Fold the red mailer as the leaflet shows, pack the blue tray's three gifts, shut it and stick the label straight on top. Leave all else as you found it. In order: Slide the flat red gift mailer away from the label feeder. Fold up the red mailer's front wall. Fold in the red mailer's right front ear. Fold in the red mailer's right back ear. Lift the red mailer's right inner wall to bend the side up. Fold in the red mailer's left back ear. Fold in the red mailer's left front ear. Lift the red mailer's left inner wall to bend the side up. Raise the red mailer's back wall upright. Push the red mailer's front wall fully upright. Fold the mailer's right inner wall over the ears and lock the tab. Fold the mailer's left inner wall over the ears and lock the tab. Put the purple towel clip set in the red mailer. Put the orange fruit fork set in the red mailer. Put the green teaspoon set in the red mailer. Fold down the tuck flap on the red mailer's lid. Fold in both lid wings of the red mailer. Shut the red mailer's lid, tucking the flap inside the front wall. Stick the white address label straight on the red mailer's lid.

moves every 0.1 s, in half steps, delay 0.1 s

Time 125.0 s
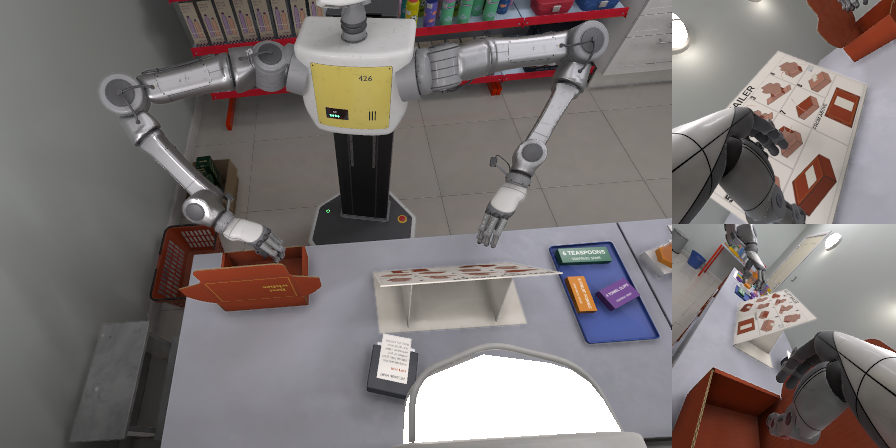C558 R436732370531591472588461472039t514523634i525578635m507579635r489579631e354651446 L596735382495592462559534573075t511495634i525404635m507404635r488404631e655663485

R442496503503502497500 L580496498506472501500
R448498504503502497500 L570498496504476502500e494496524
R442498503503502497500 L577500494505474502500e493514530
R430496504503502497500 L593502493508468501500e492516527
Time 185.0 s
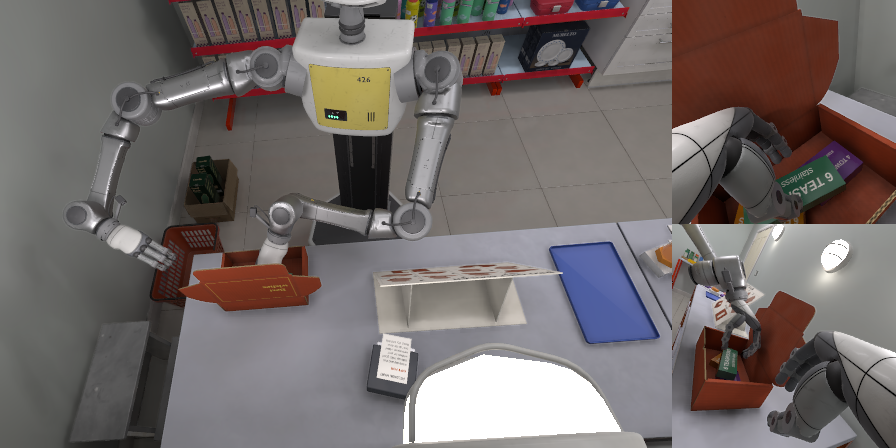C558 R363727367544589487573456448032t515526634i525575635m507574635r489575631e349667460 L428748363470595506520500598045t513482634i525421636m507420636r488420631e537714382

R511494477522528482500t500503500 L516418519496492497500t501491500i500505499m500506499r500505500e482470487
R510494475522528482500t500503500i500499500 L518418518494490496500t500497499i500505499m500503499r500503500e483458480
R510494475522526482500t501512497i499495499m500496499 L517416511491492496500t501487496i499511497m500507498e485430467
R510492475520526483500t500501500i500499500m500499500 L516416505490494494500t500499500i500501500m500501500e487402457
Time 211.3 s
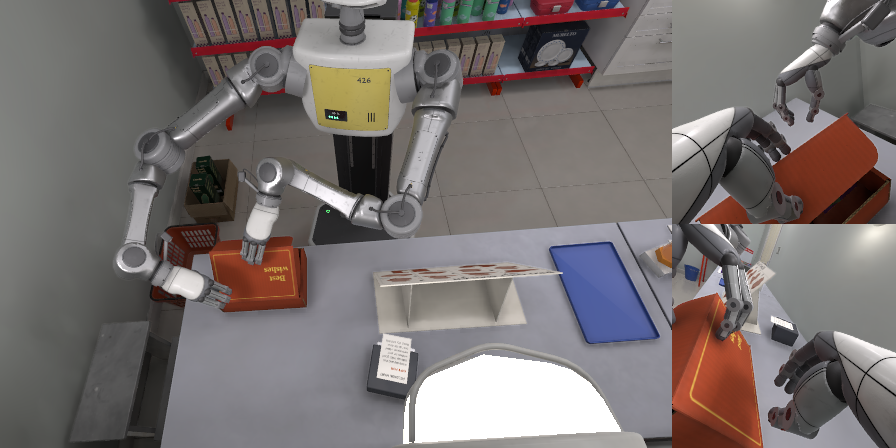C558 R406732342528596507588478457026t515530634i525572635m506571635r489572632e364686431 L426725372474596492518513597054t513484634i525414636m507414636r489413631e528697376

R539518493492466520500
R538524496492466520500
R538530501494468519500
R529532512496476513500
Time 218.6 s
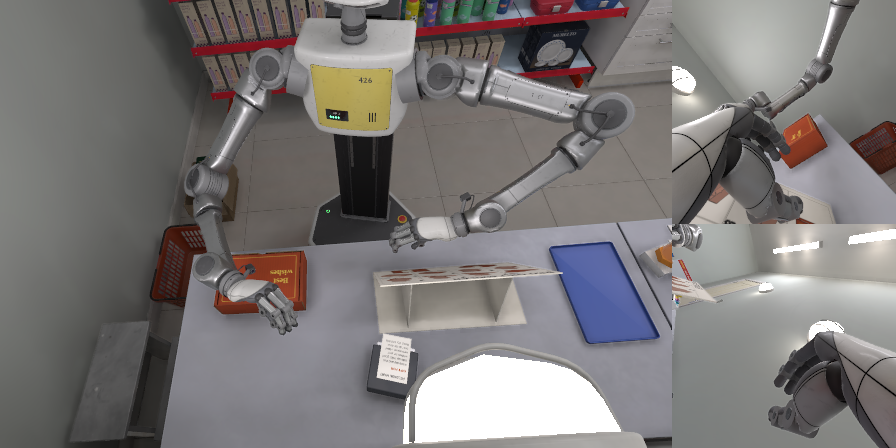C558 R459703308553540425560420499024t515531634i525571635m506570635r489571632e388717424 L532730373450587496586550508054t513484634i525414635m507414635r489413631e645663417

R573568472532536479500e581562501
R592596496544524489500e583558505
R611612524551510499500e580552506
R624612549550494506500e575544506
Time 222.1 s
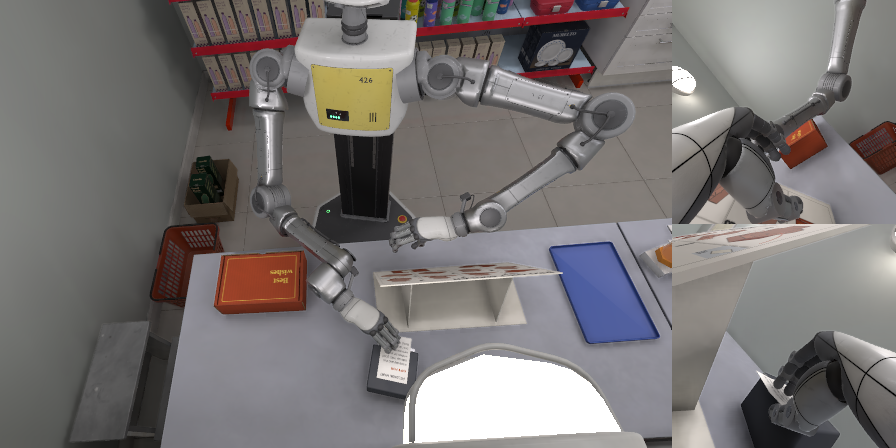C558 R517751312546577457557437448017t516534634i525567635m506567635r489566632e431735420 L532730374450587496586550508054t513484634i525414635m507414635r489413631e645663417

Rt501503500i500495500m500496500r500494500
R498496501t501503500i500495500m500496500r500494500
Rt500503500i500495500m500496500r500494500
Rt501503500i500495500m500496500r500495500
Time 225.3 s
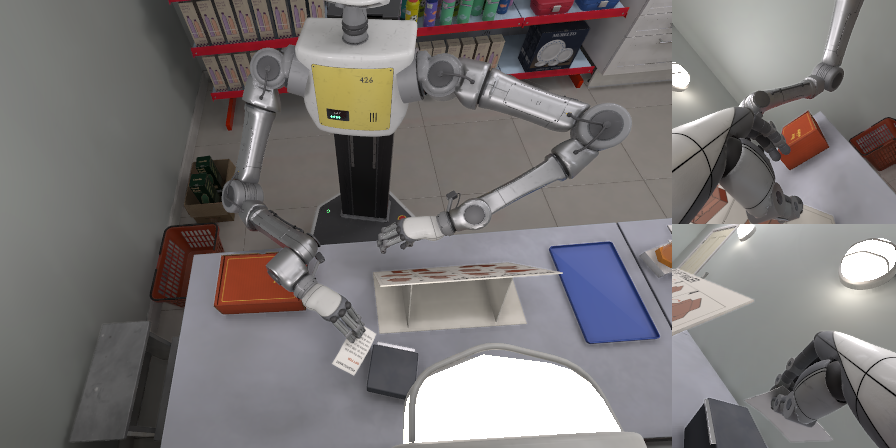C558 R494724313552570452551429452000t517543634i525555635m507558635r489558631e411728419 L522730373454589495588546511054t513484634i525414635m507414635r489413631e642665410

R399502554504488487500t498507498m499498499r500499500e373440538 L423494503500494491500
R404504563506486486500t498508498i499495498e378430542 L423494503502494490500
R407506563508486485500t498508498e410460553 L423496499501494488500
R408504565508486485500t498508497i499494498m500497499r500499499e446502566 L423496490501496488500
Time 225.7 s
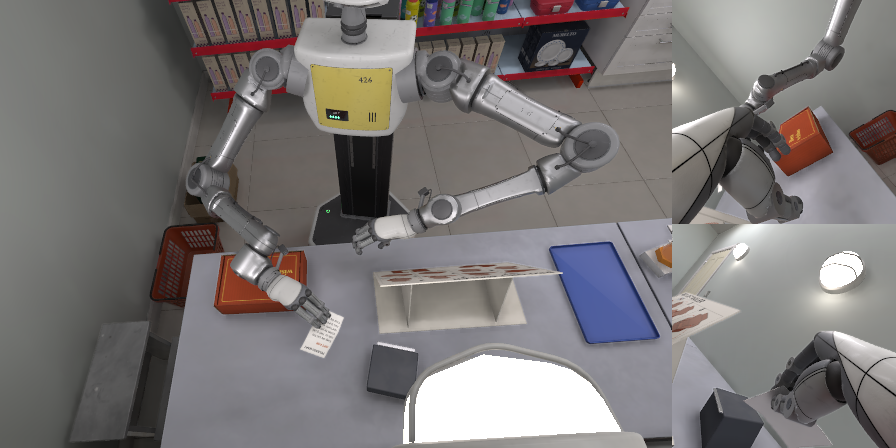C558 R473725323562566458548426454000t517544634i525556635m506558635r489557631e386718428 L506729373461592494591539514054t513484634i525414635m507414635r489413631e631665396

R409502569507486483500t498508497i499493498e475532574 L426498482501496488500
R409502569505484484500t498508497e487536572 L426500475502496486500
R408504567505484484500t498509497 L427502472502496486500
R409504564507484483500t498509497 L429502471502496486500
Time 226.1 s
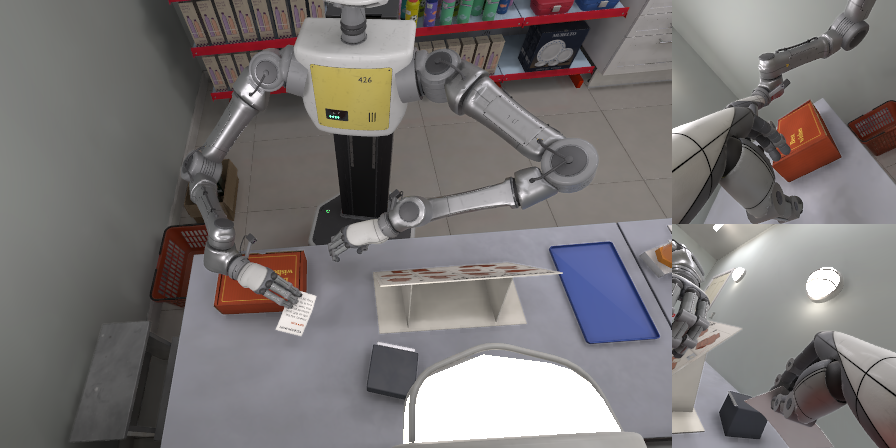C558 R455726337573560467544422455000t517543634i525555635m506557635r489557630e377721443 L490730369471595495594530518054t513484634i525414635m507414635r489413631e614661380

R409506564507486483500t498509497r500501500 L431500470502496486500e398452449
R409506564507486483500t498509497 L431500470502496486500
R408506565505484484500t498509497 L429500471502496486500
R410506566506484486500t498509497e486500534 L431502470502496486500
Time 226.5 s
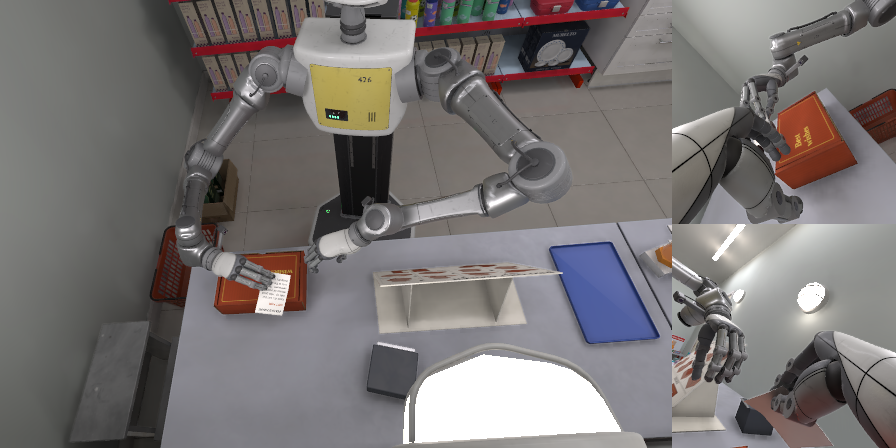C558 R436727351582552477539420455000t517543634i525555635m506558635r489558630e374725456 L476731362481598496596519521054t513484634i525414635m507414635r489413631e593652369

R410506566508486485500t498509497e482494531 L431500470502496486500
R430504552505488488500t498509497e488494520 L448500477502496490500
R466502526503492492500t498509497 L475498490500498496500
Rt497509497
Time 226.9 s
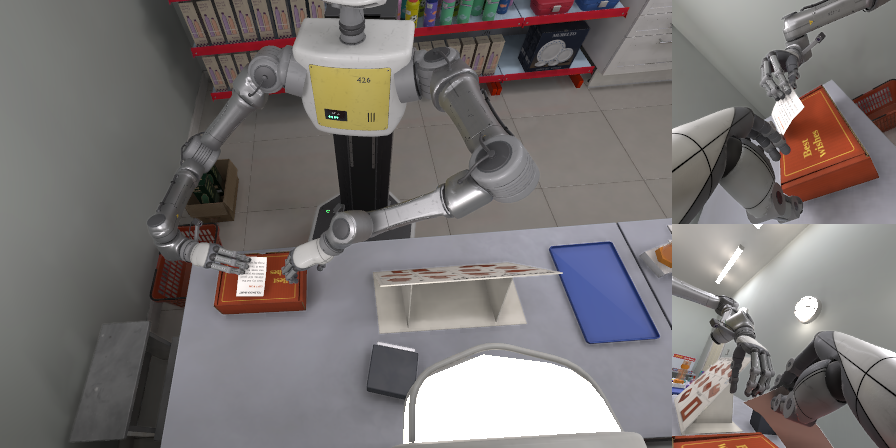C558 R419728363588545486535418456000t517543634i525555635m506558635r489558630e371725464 L463731356490600498597510523054t513484634i525414635m507414635r489413631e571642365

R507498501t497507498i499495498m500498499
Rt497506498i499496498r500501500 L505498502498500501500
Rt497506498
Rt497506498 L499498503
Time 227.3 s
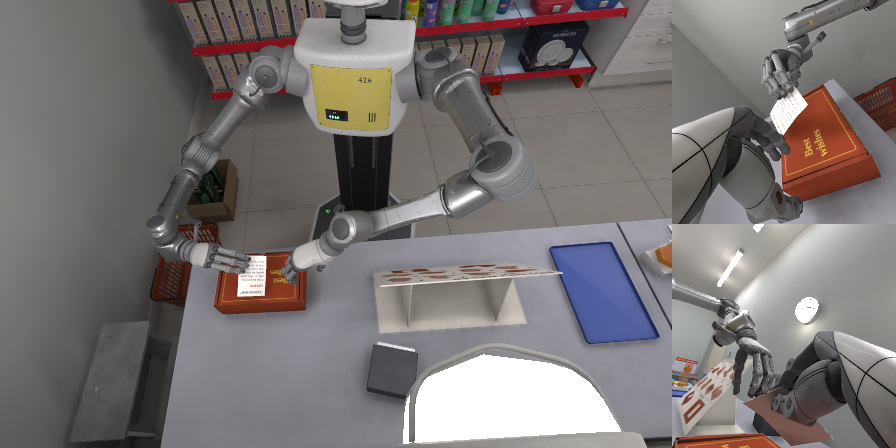C558 R420728363589545487535418455000t517543634i525555635m506558635r489558631e371725464 L463731356490599497597510523054t513484634i525414635m507414635r489413631e571642365

Rt497506498
Rt497506498
R507498501t497506498
Rt497506498r500501500
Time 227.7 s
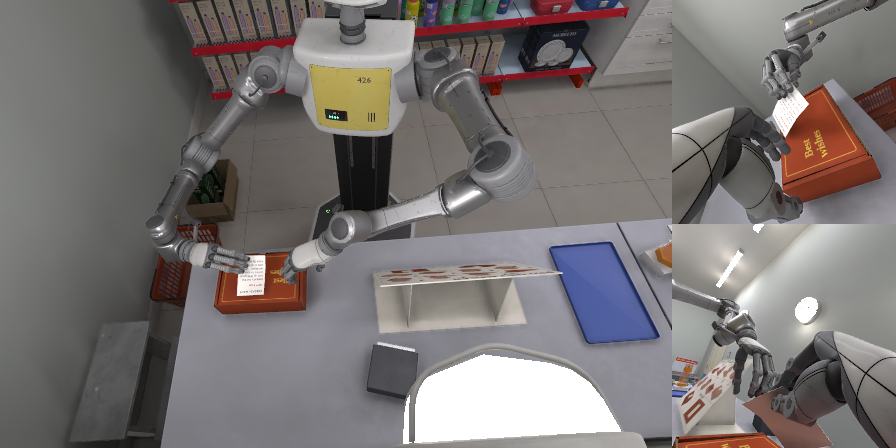C558 R419728363589545487535418455000t517543634i525555635m506558635r489559631e371725464 L463731356490599497597510523054t513484634i525414635m507414635r489413631e570642365

Rt497506498
Rt497506498
Rt497506498
R502500504t497506498 L501498502
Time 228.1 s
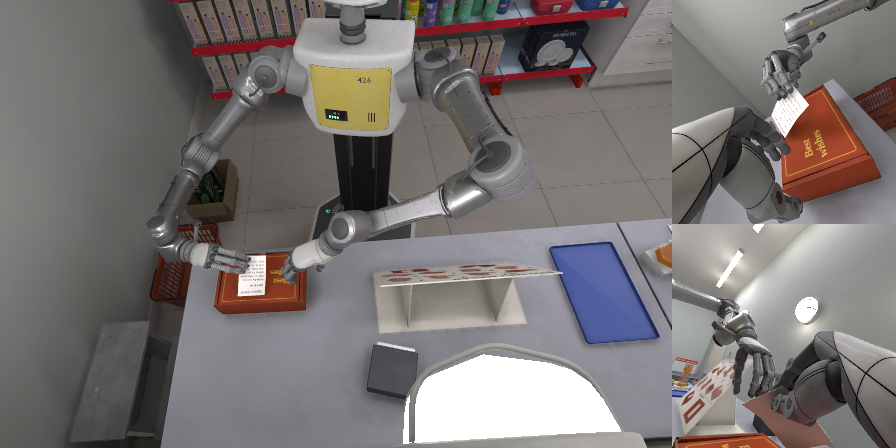C558 R420728363589545487535418455000t517543634i525555635m506558635r489560631e372725464 L463731356490599497597510523054t513484634i525414635m507414635r489413631e571642365

R496516506503506496500t497506498 L484500499503502496500
R491534509504510491500t497506498 L467504497507506492500
R487544514503508489500t497506498 L454504494508508489500
R488542515t497506498 L452504493507506487500
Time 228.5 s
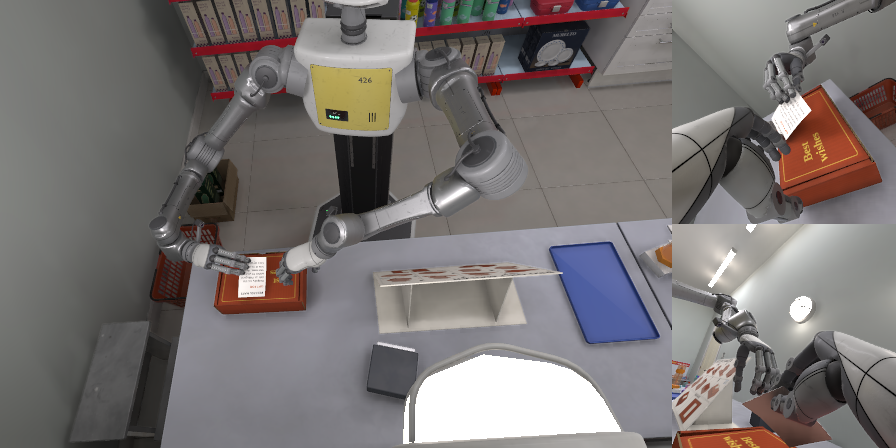C558 R418733363590541484530417452000t517543634i525555635m506558635r489560631e373727466 L459732356494600501598506521054t513484634i525414635m507414635r489413631e564638365

R488536515t497506498 L454504494507506487500
R490530516t497506498 L457502495508506489500
R492528515t497506498e500500500 L457502495508506489500
R494526514t497506498 L459502494506506490500
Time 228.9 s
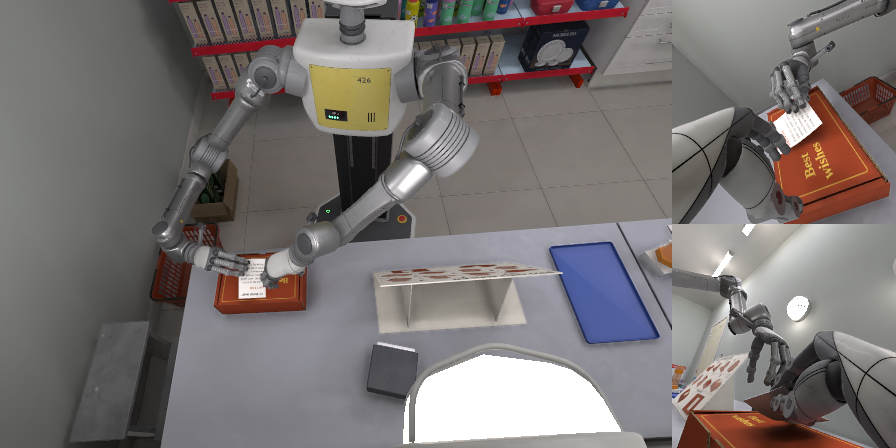C558 R415741366590540483528417452000t517543634i525555635m506558635r489560631e376731468 L449734354503600508599496516054t513484634i525414635m507414635r489413631e539625370

R494516510t497506498 L473500496
Rt497506498 L493498499
Rt497506498 L504498500500500500500
Rt497506498m500499499
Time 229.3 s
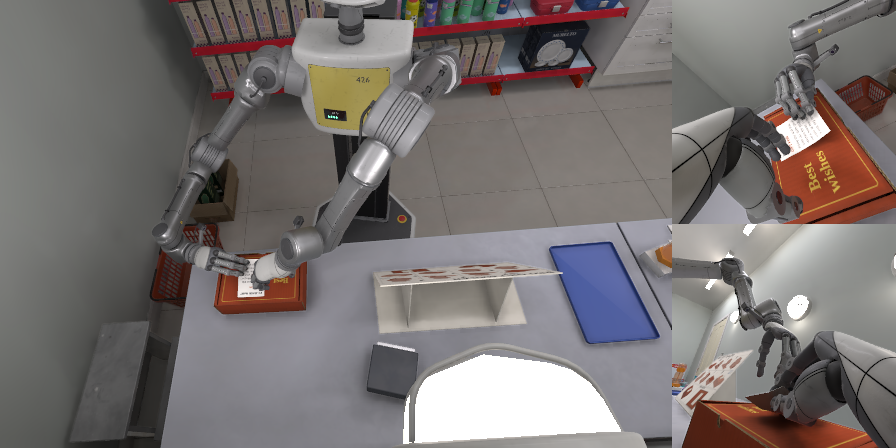C558 R414744368590540484528417452000t517543634i525555635m506558635r489560631e376731469 L444734353507599510599492514054t513484634i525414635m507414635r489413631e522620378

Rt497506498
Rt497506498
Rt497506498
Rt497506498
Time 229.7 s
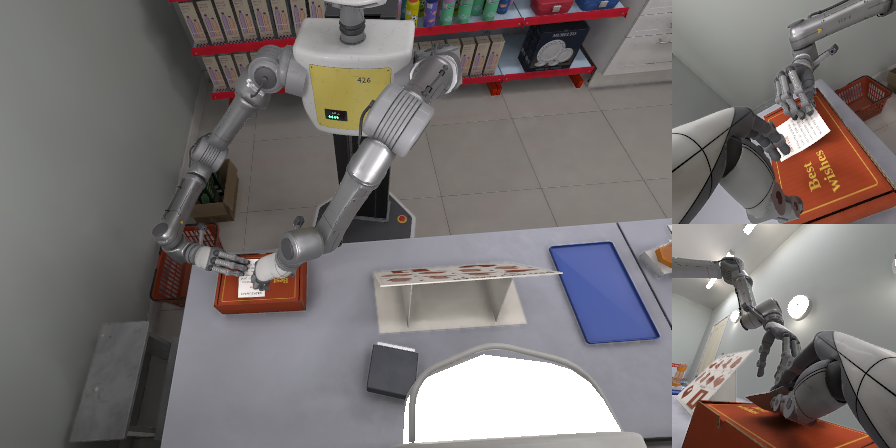C558 R414744368590540484528417452000t517543634i525555635m506558635r489560631e376731469 L444734353507599510599492514054t513484634i525414635m507414635r489413631e521620379

Rt497505498
R501498502t497505498
Rt497505498
Rt497506499m500498500
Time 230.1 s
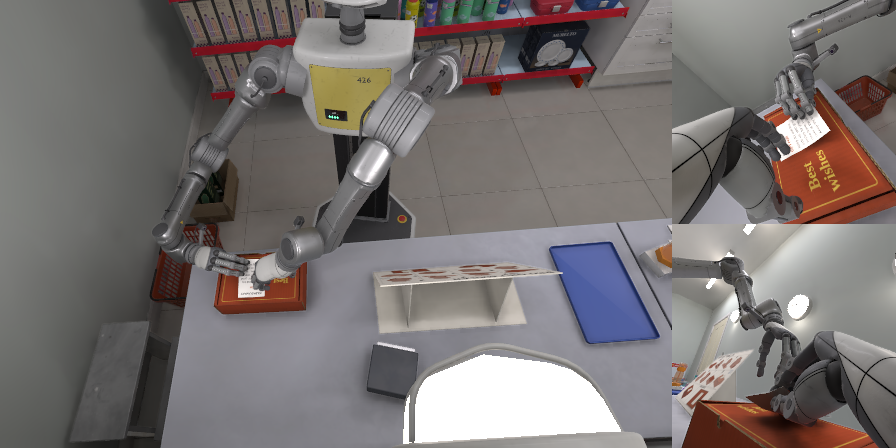C558 R414744368590540484528417452000t517543634i525555635m506558635r489560631e375731469 L444734353507599510599492514054t513484634i525414635m507414635r489413631e521620378

Rt497506499
Rt497506498 L492502502501500497500
R502500504t497506498 L470514499502502495500e444524518
R500504504t497505498 L449522501505504493500e424542523
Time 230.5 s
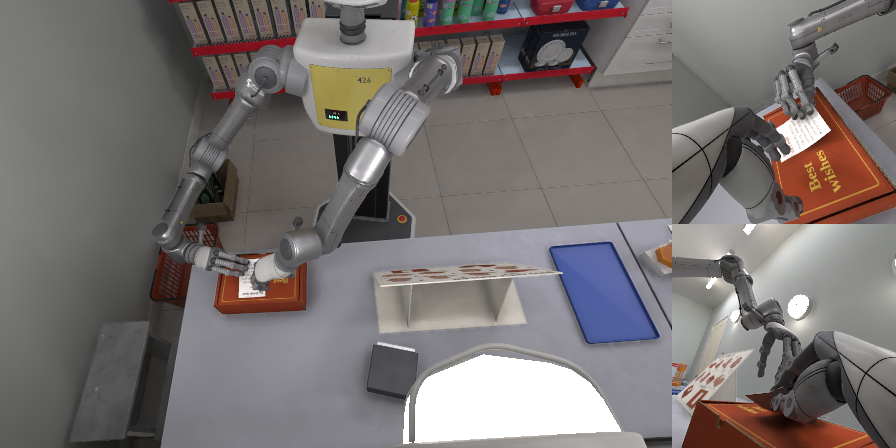C558 R414744368590540484528417452000t517543634i525555635m507558636r489560631e375731469 L442735353508599510599491513054t513484634i525414635m507414635r489413631e519620379

R499506503t497505498 L445528501507506492500e424554523
R501502502t497506498 L454530503505506493500e451560509
Rt497506498 L479536504e487558488
Rt497506498m500498499 L499540503e509554478
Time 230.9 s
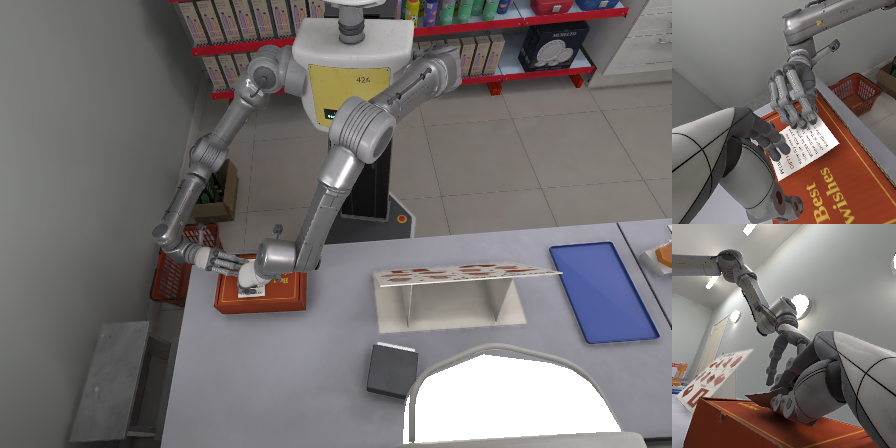C558 R413745368590540484528417452000t517543634i525555635m507558636r489560631e376731469 L432741353515598514598484509054t513484634i525414635m507414635r489413631e506629383

Rt497506498 L505542502e513552478
Rt497506498 L504534503e508544485
Rt497506498 L502518504
Rt497508497i499495498 Lm499497502
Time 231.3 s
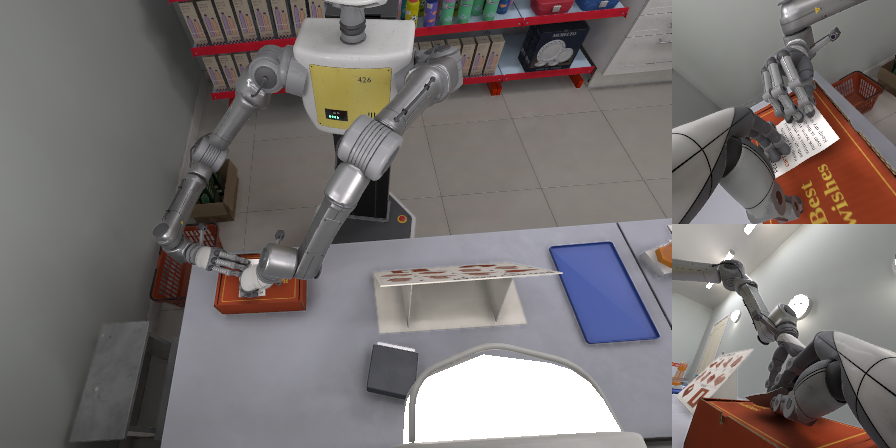C558 R414745368590540484528417452000t517543634i525555635m507558636r489560631e376731469 L432747353513598513599486509053t513484634i525415635m507416633r489415630e508637379

Rt497509497m500497499 Li500498501m499496503r500498501
Rt497509497i498494498 Lr500497502
Rt498505498i499497499m500498499 Li500497501m499494504r500496502
R498496501t500501500i500499500m499500500 L506516504i500496500m498493503r500495501
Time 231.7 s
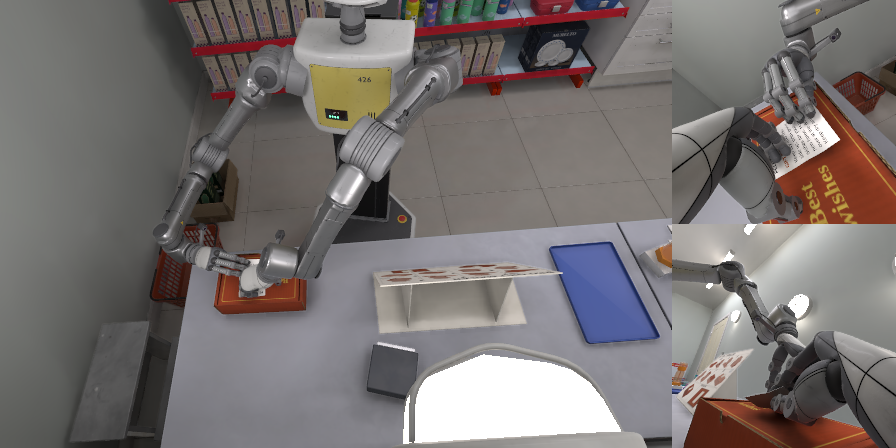C558 R414745368590540484528417452000t517543634i525555635m507558636r489560631e376731469 L431747353512598513599487509052t513484634i525416636m507417634r489416631e509638378

R497496499t500499500i500501500m500501500r500501500 Lm498493503r500495501
R497494499t500499500i500501500m500501500 Li500495500m498492503r500494501
R497494499t500499500i500502500m500502500r500502500 Lm498491504
R498494501t500499500m500502500r500502500 Lm498490504r500493501
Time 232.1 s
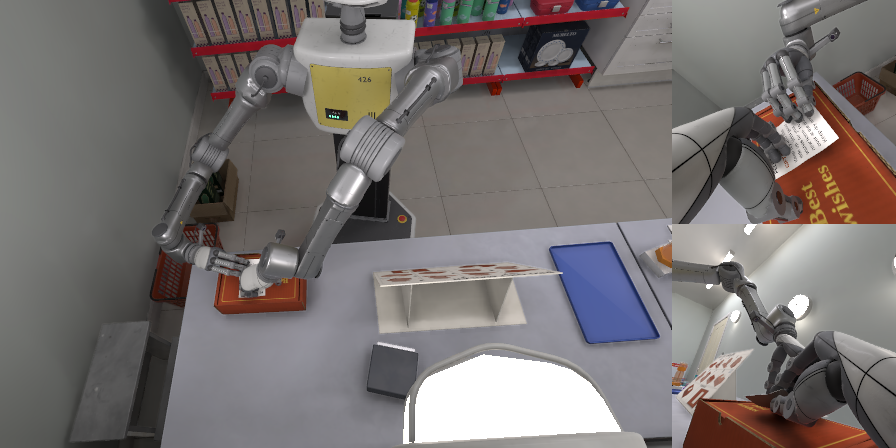C558 R414744368590540484528417452000t517541634i525556635m507559636r489561631e376731468 L431747353512599512599487509052t513484634i525415635m507417634r488416631e509638378

R498494501t499496500i500505500m500505500r500505500 Li500495501
R498496501t499492499i500510500m500508500r500508500 Lm498489504r500493501
R496496502t499490499i500511500m500508500r500508501 Li501495500m498488504
R491498505t499492498
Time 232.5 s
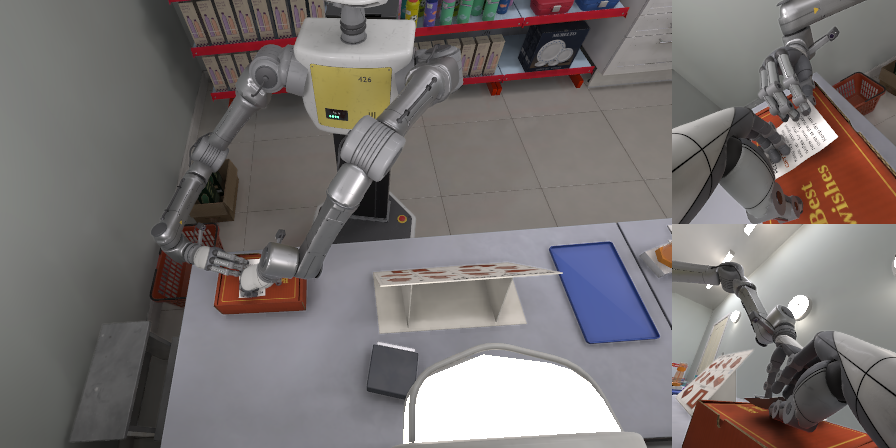C558 R413744368590540484528417452014t516534635i525563635m507565636r489567631e375731468 L432747354512599513599487509053t513484634i524414636m507417635r488414632e509638378

R487496509t499495499r500501501 Lm498488504r501493500
R483496511r500499500 Lm498487504
R482496514m500500499 Li500501500
R482496514t500500499 Li500503500r500495500
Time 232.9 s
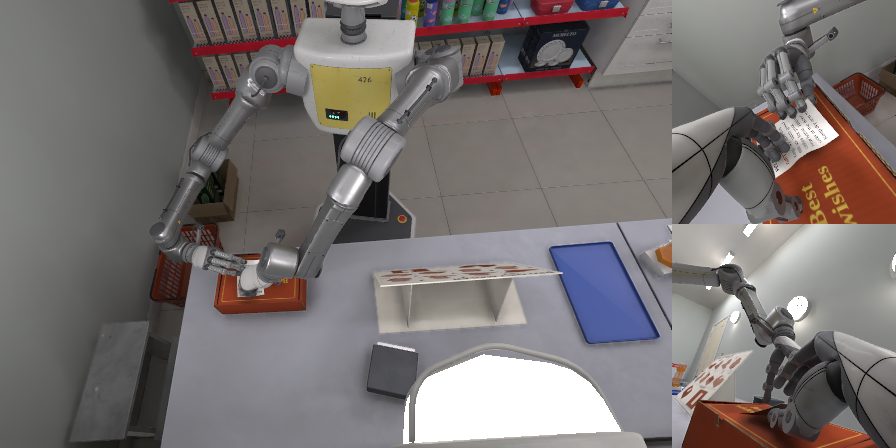C558 R411744369590540483528417452025t515528634i525568635m507569636r489570631e375731469 L431747354511599513599487509056t513484634i525410635m507414635r489411632e509638378

R484498513t500501500
R484498513t500502500 L511520499i500503500m496491503r499499500
R486496512 Lm496492503r499501500
Rt500502500 Lm496494503r500503500
